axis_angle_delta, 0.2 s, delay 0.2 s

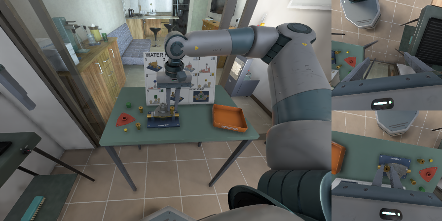R 504 -215 106, 0 0 -100, 32 95 0, 22. L 542 315 236, 0 0 -100, 0 100 0, 128. Camera 132 -31 467, 68 -28 -68, -38 -93 0

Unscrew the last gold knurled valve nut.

right position: 0.0 0.0 0.0; rotation: 0.00 -0.01 1.00 62.4; gripper: 0.0
left position: 0.0 0.0 0.0; rotation: 0.52 -0.85 0.00 0.1
